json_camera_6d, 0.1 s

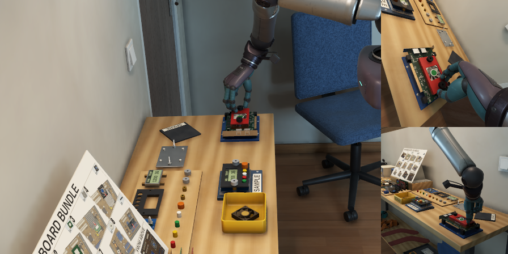R 163 -70 2078, 8 89 45, -85 30 -43, 29, tips 15 24 125, 23 68 126, 6 68 125, -10 40 66, -21 39 59. Base. Camera 1756, -8 -89 -44
{"arm": {"position": [0.163, -0.070, 2.078], "rotation": [0.516, 0.349, -0.782, -0.853, 0.295, -0.431], "gripper": 0.029, "thumb": [0.015, 0.024, 0.125], "index": [0.023, 0.068, 0.126], "middle": [0.006, 0.068, 0.125], "ring": [-0.010, 0.040, 0.066], "little": [-0.021, 0.039, 0.059]}, "base": [0.000, 0.000, 0.000]}

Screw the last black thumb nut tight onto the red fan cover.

{"arm": {"position": [0.165, -0.071, 2.079], "rotation": [0.934, 0.085, -0.346, -0.347, 0.441, -0.828], "gripper": 0.028, "thumb": [0.015, 0.026, 0.125], "index": [0.023, 0.068, 0.126], "middle": [0.006, 0.068, 0.126], "ring": [-0.010, 0.040, 0.066], "little": [-0.021, 0.039, 0.059]}, "base": [0.000, 0.000, 0.000]}
